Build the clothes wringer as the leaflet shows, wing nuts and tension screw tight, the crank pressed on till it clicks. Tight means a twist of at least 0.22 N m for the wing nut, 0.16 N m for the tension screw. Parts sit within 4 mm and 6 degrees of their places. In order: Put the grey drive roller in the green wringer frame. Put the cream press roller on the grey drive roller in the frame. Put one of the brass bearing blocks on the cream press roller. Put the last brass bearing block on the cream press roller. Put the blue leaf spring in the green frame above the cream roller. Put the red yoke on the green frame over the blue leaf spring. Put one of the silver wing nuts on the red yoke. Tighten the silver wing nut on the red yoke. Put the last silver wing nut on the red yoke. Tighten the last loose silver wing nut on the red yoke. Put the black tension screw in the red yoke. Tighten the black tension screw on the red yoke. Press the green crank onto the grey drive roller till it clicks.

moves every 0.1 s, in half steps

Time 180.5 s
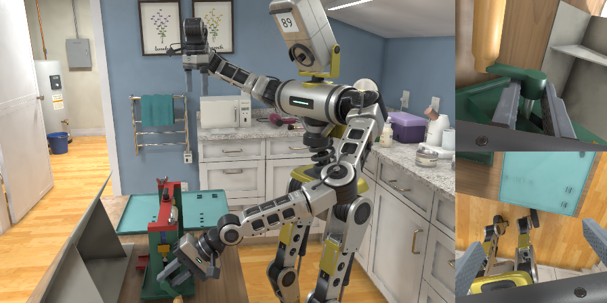C516 R470539569500600500450500587110e480517632 L453640443422562494438422495023e563582456

L501498494
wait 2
L500498497
L500498500498500501514
L500498500498500501513
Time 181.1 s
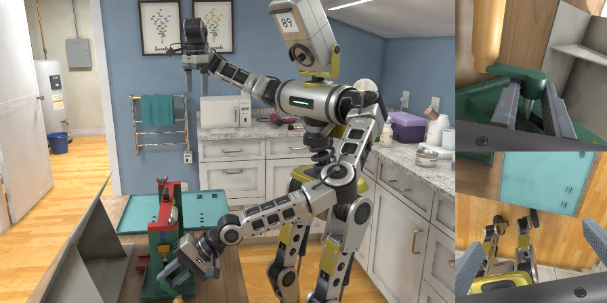C516 R470539569500600500450500587110e480517632 L453640443422562494438421496037e563582456

L501500502
hold
L503500500
L513490501
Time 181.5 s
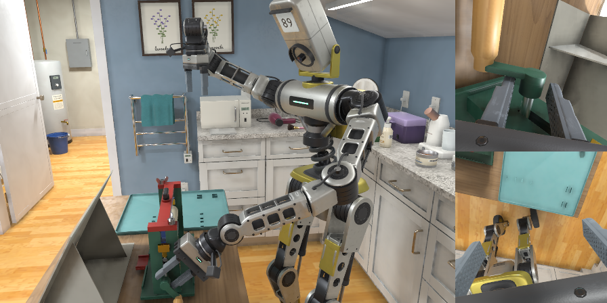C516 R470539569500600500450500587110e480517632 L453640443422562493438421496036e564582455

L526480501500500500506
L540464503
L551448505500500500506
L552432504
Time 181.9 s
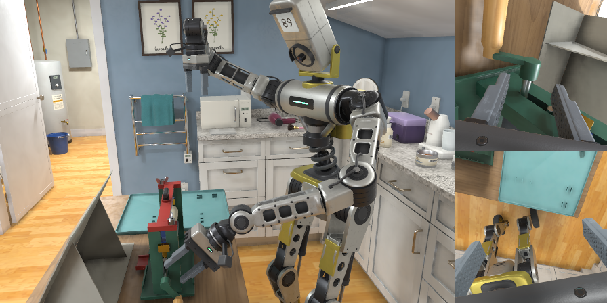C516 R470539569500600500450500587110e480517632 L461632443422562493438421496048e574580449

L551428505
L540440503
L526460501
L511482502
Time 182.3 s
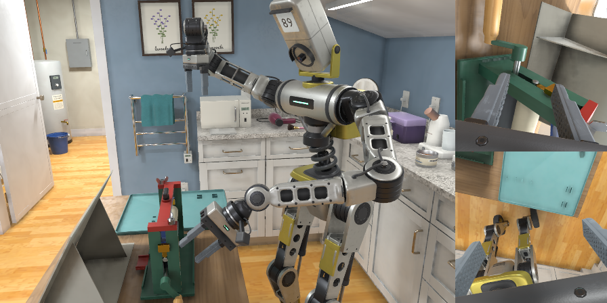C516 R470539569500600500450500587110e480517632 L470619444422562493438421496048e585575443

L503496500502500499505
L498500501
hold
hold
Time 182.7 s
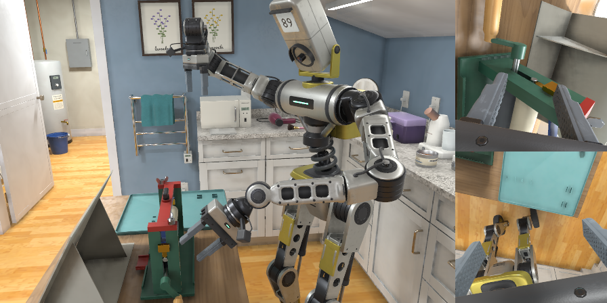C516 R470539569500600500450500587110e480517632 L470618444422562493438422495053e585575443

hold
L506484498
L514466495
L522446489500500500503e523466484
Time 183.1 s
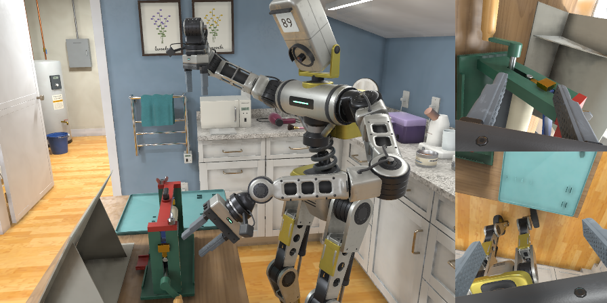C516 R470539569500600500450500587110e480517632 L473613444422562494438422495053e586573442

L528430487
L532422486500500500494
L531424488
L523440491
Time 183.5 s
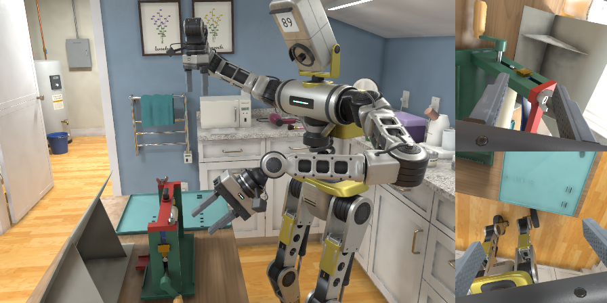C516 R470539569500600500450500587110e480517632 L479597441422562493438421495050e594564438

L515460494
L506480495
hold
hold
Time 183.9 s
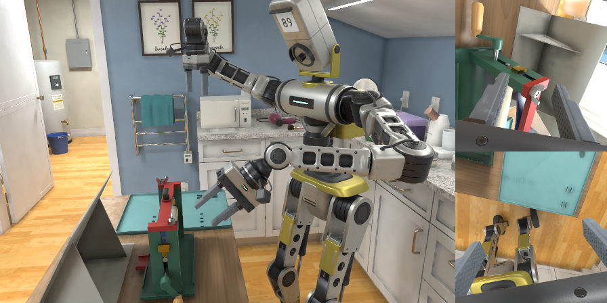C516 R470539569500600500450500587110e480517632 L481593440422562493438422495050e595562438

hold
hold
hold
hold
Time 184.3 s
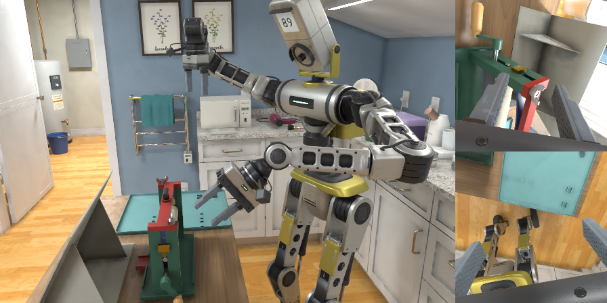C516 R470539569500600500450500587110e480517632 L481593440422562494438422495050e595562438

hold
hold
hold
hold
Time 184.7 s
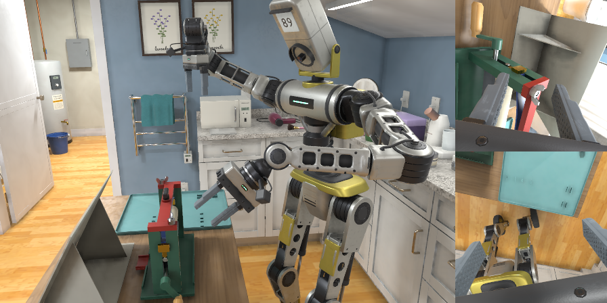C516 R470539569500600500450500587110e480517632 L481593440422562494438422495050e595562438

done
